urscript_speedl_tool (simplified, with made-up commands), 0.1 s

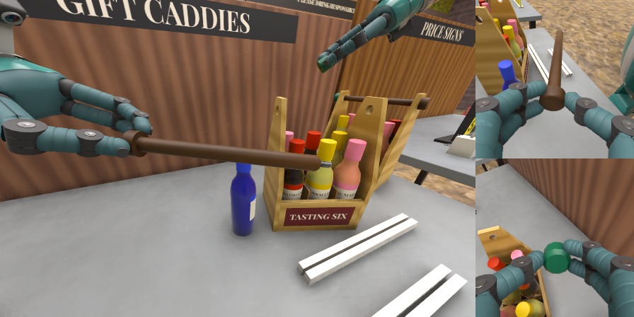R 200 -44 407, -77 62 18, 23 0 97, 20, tips 0 -19 145, 12 16 146, -12 20 146. L -118 54 159, 90 43 -7, -7 0 -100, 18, tips 0 17 145, 12 -17 146, -12 -19 147. Base. Head -11 26. Camera 292, 0 43 90, 100 0 0

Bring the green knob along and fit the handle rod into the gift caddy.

right: speedl(in_tool([0.000, 0.000, 0.000, 0.00, 0.00, 0.00]), a=5)
right: rq_move(245)
right: set_thumb([0.000, 0.000, 0.000])
right: set_index([0.000, 0.000, 0.000])
right: set_middle([0.000, 0.000, 0.000])
left: speedl(in_tool([0.000, 0.000, 0.000, 0.00, 0.00, 0.00]), a=5)
left: rq_move(248)
left: set_thumb([0.000, 0.000, 0.000])
left: set_index([0.000, 0.000, 0.000])
left: set_middle([0.000, 0.000, 0.000])
set_base([0.048, -0.092, -0.19])
set_head([0.00, 0.00])
